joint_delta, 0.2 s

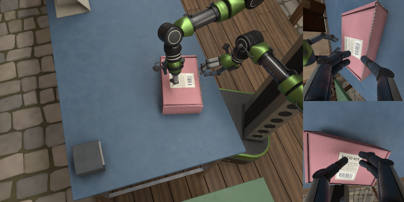R joints -37 23 64 32 -84 93, 477 130 131, 8 -12 -99, 52 -84 14, 25, tips 0 -22 145, 12 21 146, -12 20 146. L joints -50 -28 116 -9 -83 62, 329 95 149, 75 15 -64, -63 -13 -77, 24, tips 0 27 148, 12 -15 147, -12 -15 147. Torso joints 806. Base. Camera 460 718 1105, 7 -42 -90, -99 -17 0

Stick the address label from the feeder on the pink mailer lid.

R500501498500500499501t500500500i500500500m500500500 L460487519497488539490t500491498i500500500m500500500 B500500500
